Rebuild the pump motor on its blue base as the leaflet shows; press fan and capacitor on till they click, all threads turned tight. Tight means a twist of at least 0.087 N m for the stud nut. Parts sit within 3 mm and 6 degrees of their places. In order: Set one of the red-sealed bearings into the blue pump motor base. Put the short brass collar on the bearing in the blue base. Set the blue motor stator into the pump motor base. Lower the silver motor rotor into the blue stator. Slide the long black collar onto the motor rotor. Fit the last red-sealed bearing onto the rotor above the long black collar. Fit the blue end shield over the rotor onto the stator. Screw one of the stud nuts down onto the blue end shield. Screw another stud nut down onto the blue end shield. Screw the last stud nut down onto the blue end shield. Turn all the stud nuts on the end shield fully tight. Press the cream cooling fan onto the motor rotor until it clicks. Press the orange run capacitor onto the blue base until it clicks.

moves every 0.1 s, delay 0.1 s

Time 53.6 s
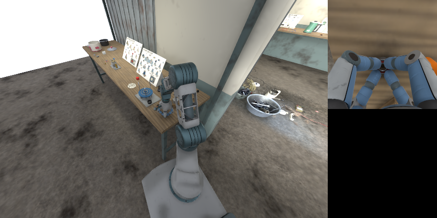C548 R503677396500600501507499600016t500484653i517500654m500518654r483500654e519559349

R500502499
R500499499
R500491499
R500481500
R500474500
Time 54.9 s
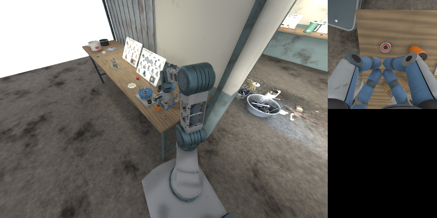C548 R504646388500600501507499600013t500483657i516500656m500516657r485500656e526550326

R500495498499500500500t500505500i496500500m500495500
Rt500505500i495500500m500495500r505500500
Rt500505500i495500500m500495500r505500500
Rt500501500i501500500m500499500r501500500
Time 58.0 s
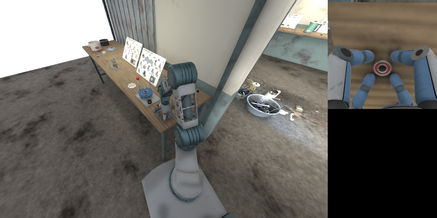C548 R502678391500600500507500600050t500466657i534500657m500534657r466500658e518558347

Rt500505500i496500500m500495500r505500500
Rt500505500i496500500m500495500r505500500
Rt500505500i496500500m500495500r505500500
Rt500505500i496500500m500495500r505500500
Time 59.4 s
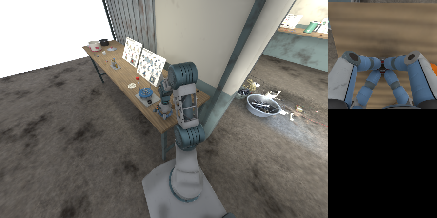C548 R502677391500600501507499600015t500484653i517500654m500518655r483500655e518558347

Rt500528480i459500464m500456462r543500462
R500506500
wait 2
R500505500
R500504500
R500503500
R500502500
R500501500
R500497500
R500488500
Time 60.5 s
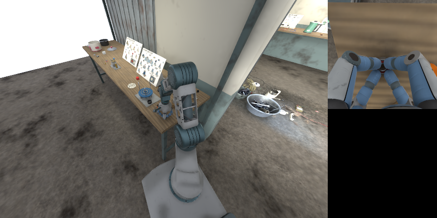C548 R502677391500600500507500600015t500484653i517500654m500518655r483500655e518558346

R500479500
R500474500
R500474500
R501473498
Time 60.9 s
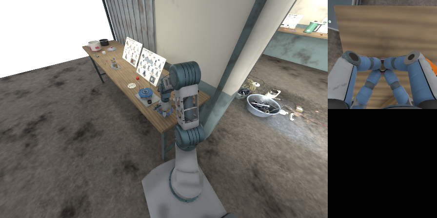C548 R502670391500600500507500600015t500484653i517500654m500518655r483500655e519555342

R501469494
R502460490
R502452486
R503447484
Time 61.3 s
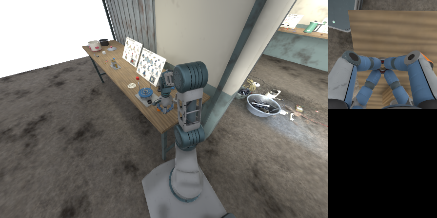C548 R502656389500600500507500600015t500484653i517500654m500518655r483500655e523551332

R503450483e515495467
R503460485
R503473488
R501487494
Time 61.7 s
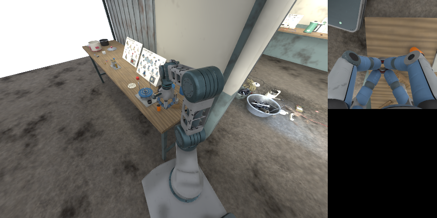C548 R504636382500600501507499600015t500484653i517500654m500518655r483500655e529549318

hold
hold
hold
hold
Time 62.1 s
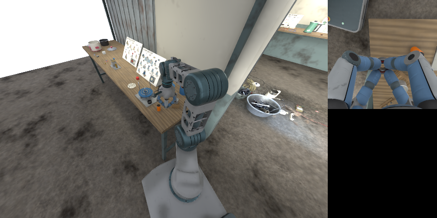C548 R504633380500600500507500600015t500484653i517500654m500518655r483500655e530548315

B500500503
B500500509
B500500519
B500500529
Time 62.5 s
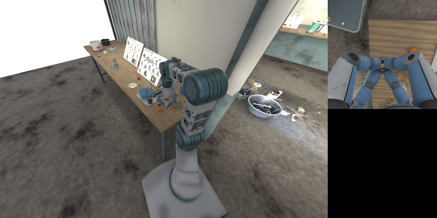C548 R504633380500600500507500600015t500484653i517500654m500518655r483500655e530548316

R499500499 B500500537
B500500544
R499500500 B500500551
R499500500 B500500558
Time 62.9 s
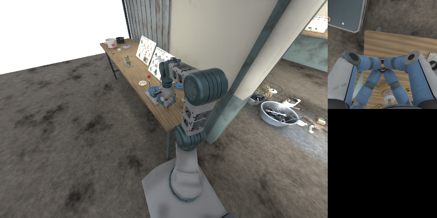C548 R504633380500600500507500600015t500484653i517500654m500518655r483500655e531548316

B500500564
B500500569
B500500574
B500500578
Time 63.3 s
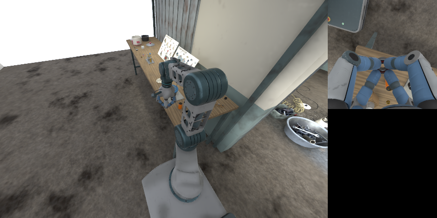C548 R504633380500600500507500600015t500484653i517500654m500518655r483500655e531548316

B500500580
B500500582
B500500583
B500500583
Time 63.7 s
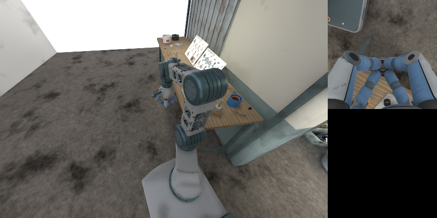C548 R504633380500600500507500600015t500484653i517500654m500518655r483500655e531548316

B500500581
B500500578
B500500575
B500500572
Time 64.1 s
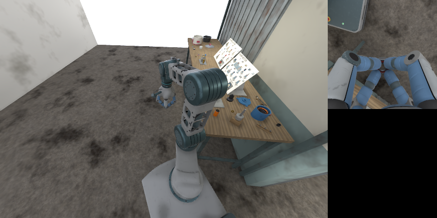C548 R504633380500600500507500600015t500484653i517500654m500518655r483500655e531548316

B500500567
B500500561
B500500554
B500500547
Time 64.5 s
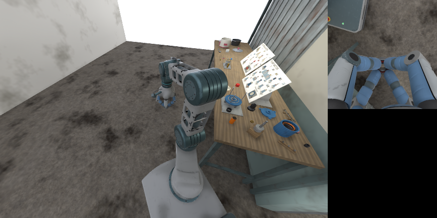C548 R504633380500600500507500600015t500484653i517500654m500518655r483500655e531548316

B500500539
B500500531
B500500523
R501500500 B500500514
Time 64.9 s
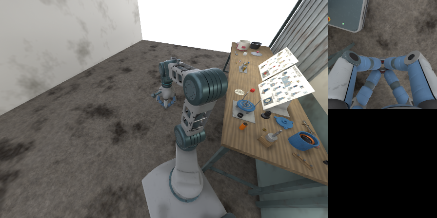C548 R504633380500600500507500600015t500484653i517500654m500518655r483500655e530548316

hold
B503500497
R501499501 B508500489
R500500501 B515500481
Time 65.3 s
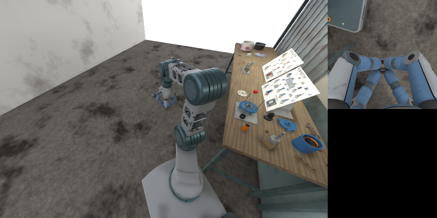C548 R504633380500600500507500600015t500484653i517500654m500518655r483500655e529548316

B521499473
R501500501 B527499465
R501500501 B532499459
B538498454
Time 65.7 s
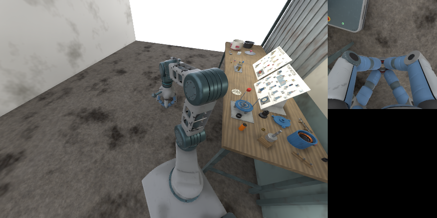C548 R504633381500600500507500600015t500484653i517500654m500518655r483500655e529548314

B543498448
B547497443
B551497438
B555496432
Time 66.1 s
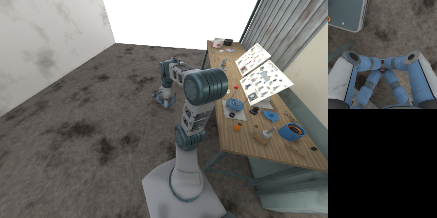C548 R504633380500600500507500600015t500484653i517500654m500518655r483500655e529548313

R501500501 B558496429
B561496425
B564495423
B565495419
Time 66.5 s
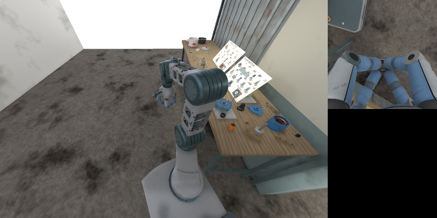C548 R505633381500600500507500600015t500484653i517500654m500518655r483500655e529548312

B566495419
B567495419
B568494417
B567494418
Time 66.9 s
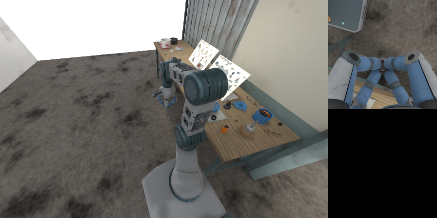C548 R505633381500600500507500600015t500484653i517500654m500518655r483500655e530548312

B566495421
B564495424
B562495424
B559495427
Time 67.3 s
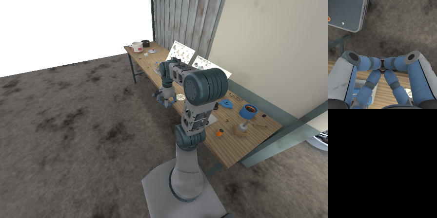C548 R505633380500600500507500600015t500484653i517500654m500518655r483500655e530548312

B556495432
B552496437
B548496443
B544497449
